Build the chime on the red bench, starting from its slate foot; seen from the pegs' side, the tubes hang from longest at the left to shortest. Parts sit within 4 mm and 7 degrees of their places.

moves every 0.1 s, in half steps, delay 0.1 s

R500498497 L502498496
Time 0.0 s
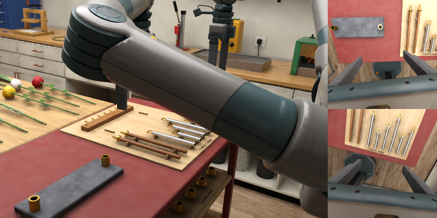C521 R548576538500600500541500591128e630493556 L483579470500600500541500591128e475525387

B500498505
B499493518
B498486535
L502498499 B498480549
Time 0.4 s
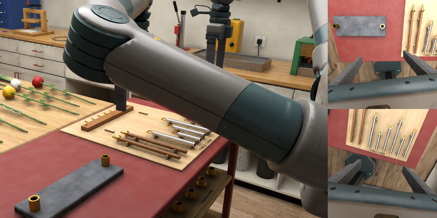C521 R542576537500600500536500593128e623493559 L482579465500600500536500593128e479525382

B498476559
B498474564
B498475563
B499478556
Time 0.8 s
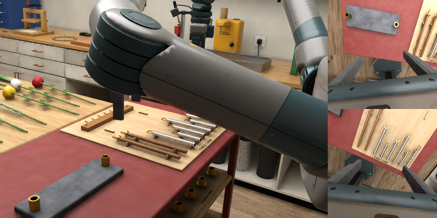C521 R528576532500600500520500598128e607493566 L480579452500600500520500598128e488525370

B499483545
B499489530
B499495513
hold
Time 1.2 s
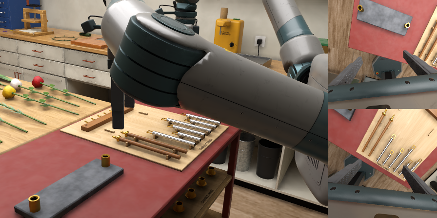C521 R517576527501600500508500600128e589493571 L479579441500600500509500600128e499525360

hold
R504498499
hold
hold
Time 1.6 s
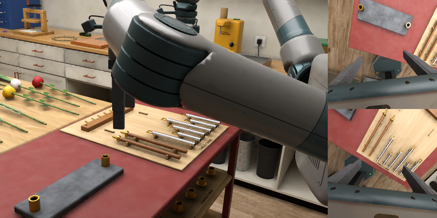C521 R517576527500600500508500600128e589493571 L479579441500600500509500600128e499525360

hold
hold
R503498497500500500460 L498486482500496500500
R501498497500500500460 L491470463500492500500
R501498497500500500460 L480448437500484500500
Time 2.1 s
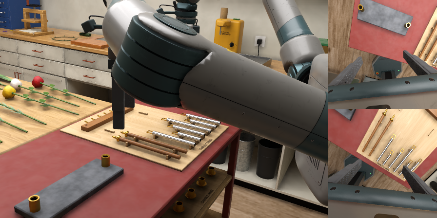C521 R517576527500600500508500600107e589493571 L479578440500600500508500600128e500525358

R501498497500500500460 L474432416500480500500e523468445
R503496497500500500460 L469420401500476500500e537446438
R503498497500500500487 L466412395500474500500e543438438
L465408391500472500500e552430443
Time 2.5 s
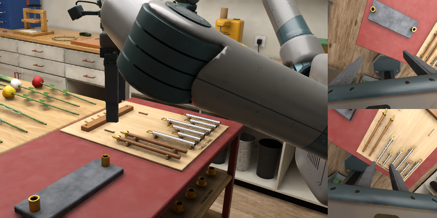C521 R517576527501600500508500600039e589493571 L474567427500600500496500600128e505517348

L465408391500472500500e551436448
L464408390501472502500e554434455
L465410391501472502500e550442463
L468416399500474500500e549444476
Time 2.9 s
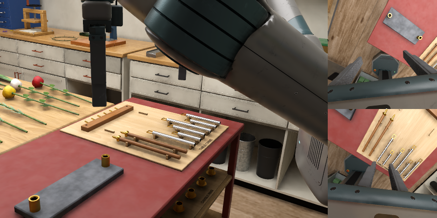C521 R517576527501600500508500600039e589493571 L468552410501600500480500598128e514506340

L472426410498476501500e540454486
L479440429498482501500e528466494
L486456450499488503500e521474499
R502498499 L491474469e511484502
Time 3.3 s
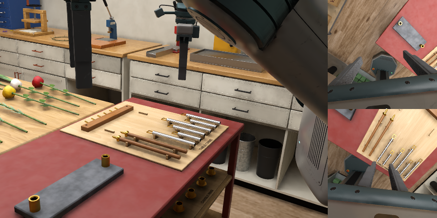C521 R517576527501600500508500600039e589493571 L463542397501600500469500595128e519501338

Le506492504
L500496494500498500500
hold
hold
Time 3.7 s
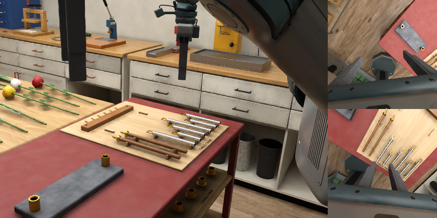C521 R517576527501600500508500600039e589493571 L462538393500600500466500594128e521498337

L504498499
hold
hold
R505496496 L506496498
L507496495
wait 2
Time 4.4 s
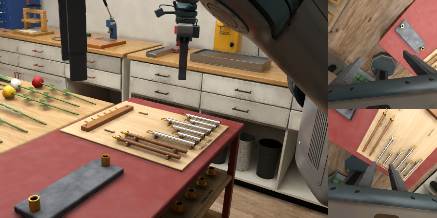C521 R518576527501600500508500600039e589493571 L462538393500600500466500594128e521498337

hold
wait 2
R504498501
R503496503501502502500
R505496507501504502500
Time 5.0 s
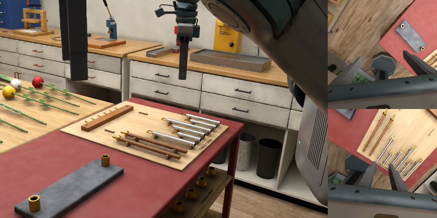C521 R518576527500600500509500600039e589493571 L463538393500600500466500594128e521498337

R505496513499506503500
R507496519498508501500e513504508
R509494524496510501500e520506510
R511494530496512501500e526508512
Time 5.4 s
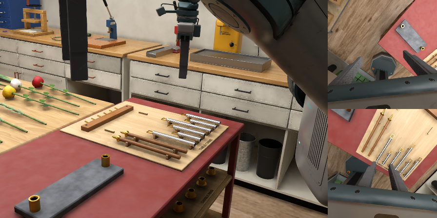C521 R518575530500600499513502599039e592494573 L463538393500600500466500594128e521498337

R512492534495514504500e530514517
R515494537495516504500e533518520
R517496541493516505500e538520522
R518498544492518503500e540524522
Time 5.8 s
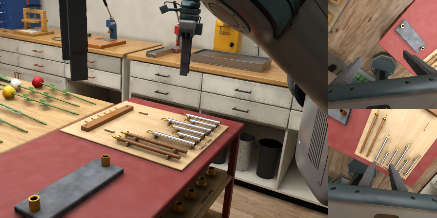C521 R520575535498600496520505598039e597496575 L463538393500600500466500594128e521498337

R521500546491520503500e542528523
R521502548490520502500e543532525
R524504549488522502500e546538528
R524508549488522502500e544542529
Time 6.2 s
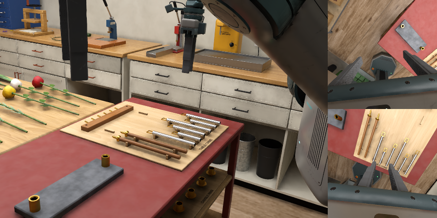C521 R523575544495599489532512594039e607503581 L463538393500600500466500594128e521498337

R525512546486522503500e545548531
R524518544485522501500e545554531
R524522542484522502500e542558529
R524528538481520500500e539564531
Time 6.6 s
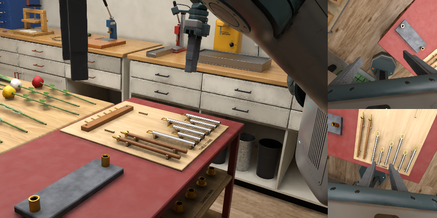C521 R527578552491598481543521588039e615512586 L463538393500600500466500594128e521498337

R522532532481520500500e534568530
R520536527478518499500e528574530
R516540520478516499500e521578529
R511544513478514497500e515582529
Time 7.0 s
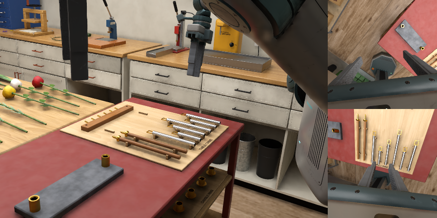C521 R530584557489595470552531579039e622525592 L463538393500600500466500594128e521498337

R506548506478512497500e506586528
R504552499477510495500e499588526
R498552490477508495500e490592525
R493552481476506494500e478592523
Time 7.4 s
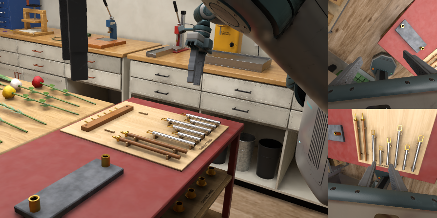C521 R530592558488590458558540571039e623539596 L463538393500600500466500594128e521498337

R486552473476504494500e471596521
R481552466478500493500e456594518
R476550458478498493500e449592516
R472546453480496492500e441582513
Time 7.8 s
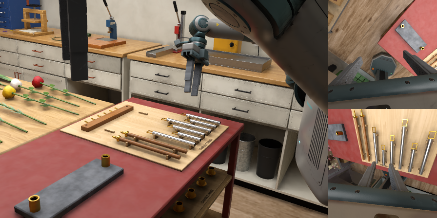C521 R528600554490585448560547565039e620549598 L463538393500600500466500594128e521498337

R470542445482492492500
R468536439486490490500
R466532436488488491500e417560500 Le497502503
R464528434490488491500e414550497
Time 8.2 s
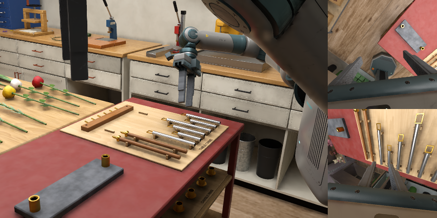C521 R522608545498579439560550563039e607565600 L463538393500600500466500594128e521498337

R463524433493486492500e408536493
R462520431497484491500e400526489
R463514433498484490500e406516487
R466510434503484490500e400504483
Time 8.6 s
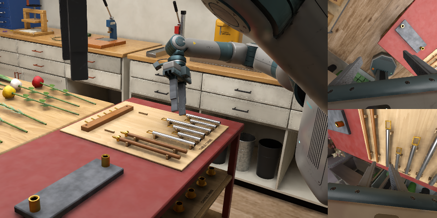C521 R516612535507577436558549565039e596569599 L463538393500600500466500594128e521498337

R469506437505484492500e403500480
R470502441508482493500e407488478
R471498444510484492500e408478476
R473496450512484493500e411474472
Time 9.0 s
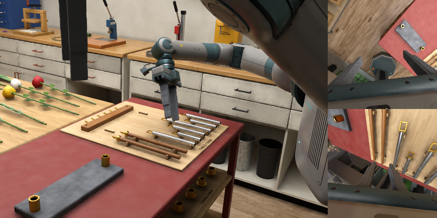C521 R511613525517578440553544572039e581569596 L462538393500600500466500594128e521498337

R475494454514486493500e416464473
R477492459515486495500e421460469 Le495502504
R479490465517488494500e426454467 Le495506504
R479486471519488495500e430448466
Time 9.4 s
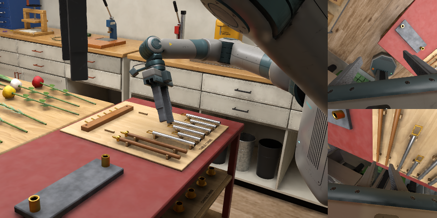C521 R506613517526582449548535580039e565562590 L463538393500600500466500594128e521498337

R481484477520490497500e437448465 Le496500508
R483484483520490497500e446446468
R484482486521492499500e450444467
R486482490521494499500e451444464
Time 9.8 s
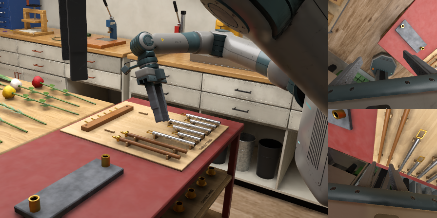C521 R503610514530586460544525586039e556553585 L462538393500600500466500594128e521498337

R487482494521494499500e458446466
R487480498521496499500e463446467
R487480500521496499500e467446467
R491480503519498500500e472450470
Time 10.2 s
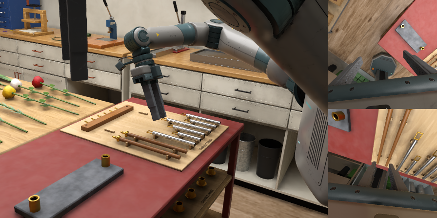C521 R500608514532590471542514590039e550544580 L462538393500600500466500594128e521498337

R491480505517498500500e478458474
R493482505515498501500e480460475
R493484505513500502500e483462476
R495484504513500502500e484468478
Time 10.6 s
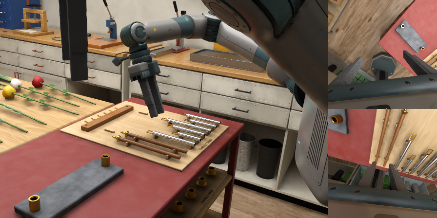C521 R498605515532592480541506591039e547537576 L463538393500600500466500594128e521498337

R495486504511500500500e487474481
R498488505509500501500e488482485
R499490503506500500500e491482486
R501492502504500501500e492490490
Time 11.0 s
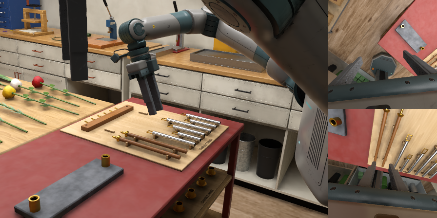C521 R497603516532594485541501591039e546533574 L463538393500600500466500594128e521498337

hold
hold
R502498499
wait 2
R502516493499502498500
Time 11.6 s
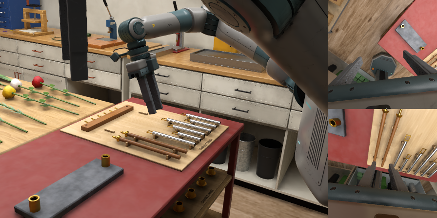C521 R497603516532594486541500591039e546532574 L463538393500600500466500594128e521498337

R502536487499504496500
R500566477497508491500
R499588468494512489500e466544487
R500596466493514488500e462546484
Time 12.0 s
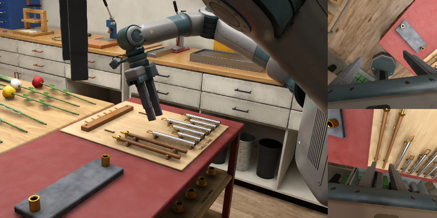C521 R497610514534592484543500590039e544535573 L463538393500600500466500594128e521498337

R501592468494512489500
R502574476495510491500
R501554480496508495500 L504498499
R502530489
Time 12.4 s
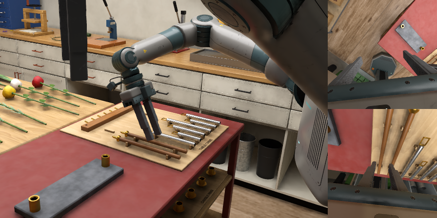C521 R497624509539589478549500587039e539542571 L462538393500600500466500594128e521498337

hold
hold
hold
hold
R506510494
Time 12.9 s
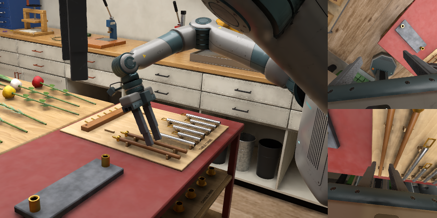C521 R497627508539589477551500586039e538545571 L463538393500600500466500594128e521498337

R511522490
R517534488
R521540486
R521538488
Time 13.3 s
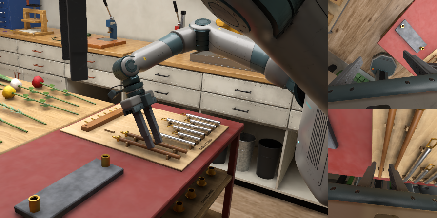C521 R499631507539589477551500586039e538547571 L462538393500600500466500594128e521498337

R516530490
R511518494
hold
hold
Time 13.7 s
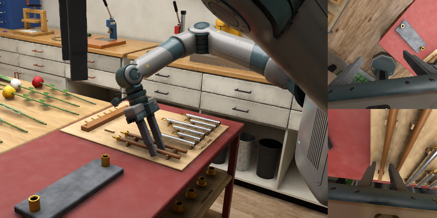C521 R501636505539589477551500586039e538549572 L462538393500600500466500594128e521498337

R503498497500500500460
R502498499
hold
R502498499
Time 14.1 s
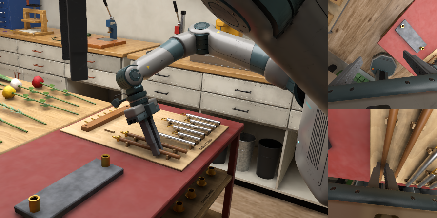C521 R501636505539589477551500586012e538549572 L462538393500600500466500594128e521498337

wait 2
R502478499e499486496
R501454497e501474496
R498418494501500502500e504456494
R491396488504500505500
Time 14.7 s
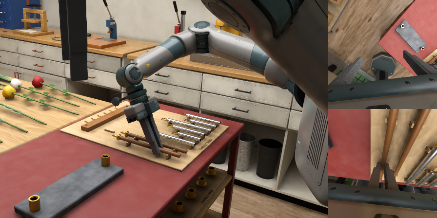C521 R501634505539589477551500586012e538547572 L462538393500600500466500594128e521498337

R471402466510500516500
R447424442518500527500
R427446422524500536500
R418460413525502540500e447434417
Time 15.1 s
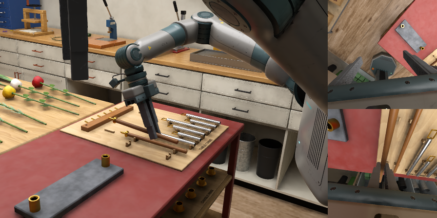C521 R497619501532593481551500586012e538538569 L463538393500600500466500594128e521498337

R414468410524502542500e446434409
R415472412524500544500
R415474412525500546500
R415474412525500546500
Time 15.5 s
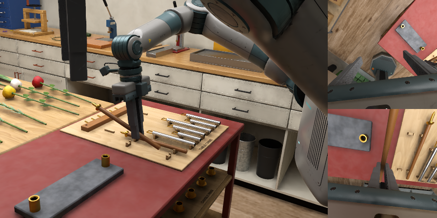C521 R481613485507600497551499586012e527525550 L462538393500600500466500594128e521498337

R415474412524500544500
R414476410524500544500e456454373
R415476412524500544500
R415476412525500546500
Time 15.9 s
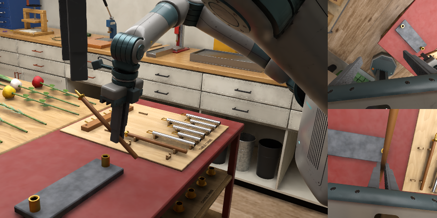C521 R467609471483598511552499586012e520517530 L462538393500600500466500594128e521498337

R415476412524500544500
R415476412524500544500
R415476412525500546500
R416476413527500546500
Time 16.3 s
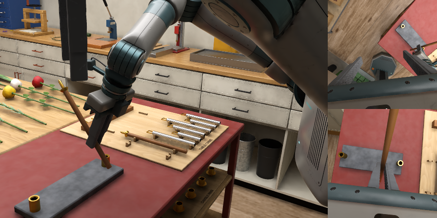C521 R452606456460588525552500585012e515513507 L462538393500600500466500594128e521498337

R417476411527500546500e485512342
R418476413526500544500e489526345
R420476414524498544500e485550363
R424478419524498542500e479576384
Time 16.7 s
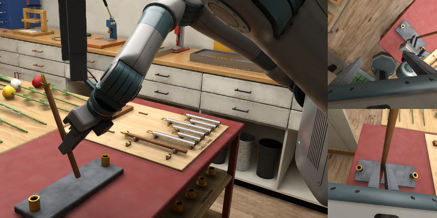C521 R440603443443574536552499585012e513514487 L462538393500600500466500594128e521498337

R431486425522500539500e474600405
R440496434519500536500e475608418
R458514455514500527500e475604449
R479524476e477590477
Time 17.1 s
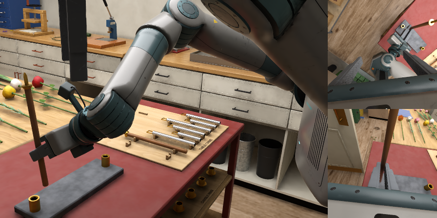C521 R427600428428553544552500585012e509531468 L462538393500600501466500594128e521498337

R492522495505500507500
hold
hold
hold
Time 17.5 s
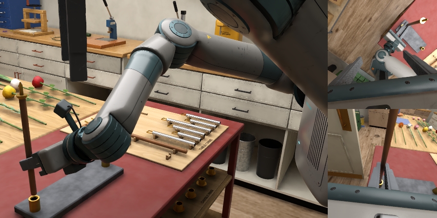C521 R425604426425548546552500585012e507538467 L462538393500600501466500594128e521498337

hold
hold
hold
hold
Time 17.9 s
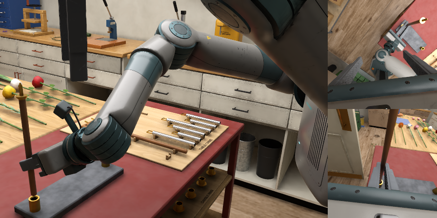C521 R425604426425548546552500585012e507538467 L462538393500600501466500594128e521498337

R502498506
R503498508
hold
hold
hold
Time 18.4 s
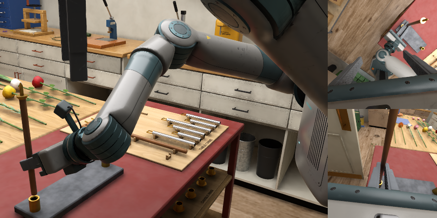C521 R425604427425548546552500585012e507538468 L462538393500600501466500594128e521498337

hold
R503500501
R503504503
R503508503
R503508503
R503508503
